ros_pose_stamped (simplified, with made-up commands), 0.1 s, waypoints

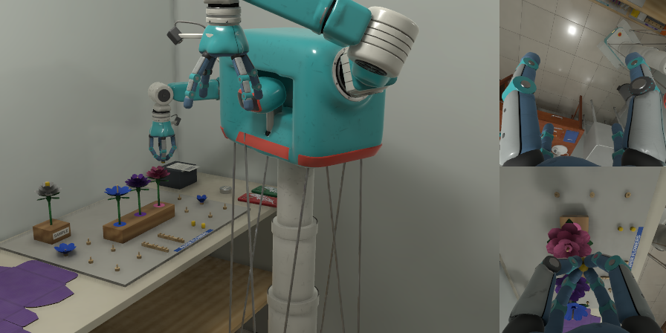R 106 -567 1029, 0 -1 -100, 34 94 -1, 8, tips 0 -10 123, 12 0 122, 0 11 122, -10 0 122. L 424 313 1394, 0 0 -100, 0 -100 0, 126, tips 0 73 123, 73 0 123, 0 -73 123, -73 0 123. Base. Camera 1009 1225 1590, -55 -78 -29, -82 57 0
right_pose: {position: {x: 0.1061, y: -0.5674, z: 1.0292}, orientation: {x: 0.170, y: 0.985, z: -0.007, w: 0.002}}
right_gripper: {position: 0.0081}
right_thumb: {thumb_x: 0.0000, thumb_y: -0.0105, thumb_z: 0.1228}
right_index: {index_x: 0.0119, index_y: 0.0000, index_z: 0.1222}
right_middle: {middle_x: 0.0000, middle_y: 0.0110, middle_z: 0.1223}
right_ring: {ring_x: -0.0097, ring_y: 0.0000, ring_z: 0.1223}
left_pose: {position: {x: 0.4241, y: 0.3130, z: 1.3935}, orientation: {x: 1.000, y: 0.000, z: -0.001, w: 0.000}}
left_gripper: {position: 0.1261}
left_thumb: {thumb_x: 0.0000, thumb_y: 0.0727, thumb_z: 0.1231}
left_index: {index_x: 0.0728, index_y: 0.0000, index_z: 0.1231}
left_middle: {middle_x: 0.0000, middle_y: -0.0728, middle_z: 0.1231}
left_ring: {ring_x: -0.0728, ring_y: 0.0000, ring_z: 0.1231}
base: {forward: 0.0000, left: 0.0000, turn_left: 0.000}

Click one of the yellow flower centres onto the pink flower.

right_pose: {position: {x: 0.1140, y: -0.5876, z: 1.0312}, orientation: {x: 0.170, y: 0.985, z: -0.008, w: 0.002}}
right_gripper: {position: 0.0000}
right_thumb: {thumb_x: 0.0000, thumb_y: 0.0044, thumb_z: 0.1138}
right_index: {index_x: -0.0081, index_y: 0.0000, index_z: 0.1095}
right_middle: {middle_x: 0.0000, middle_y: -0.0089, middle_z: 0.1089}
right_ring: {ring_x: 0.0110, ring_y: 0.0000, ring_z: 0.1085}
left_pose: {position: {x: 0.4248, y: 0.3130, z: 1.3936}, orientation: {x: 1.000, y: 0.000, z: 0.000, w: 0.000}}
base: {forward: 0.0001, left: 0.0000, turn_left: 0.000}
